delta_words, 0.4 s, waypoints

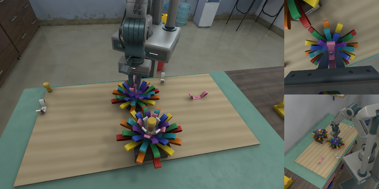R -13 424 436, 0 100 0, -98 0 22, 18. Base. Camera 545, 3 74 68, 100 -4 0

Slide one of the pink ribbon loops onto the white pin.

R right 5 down 15 away 10 ccw 6 close 5 B500500500
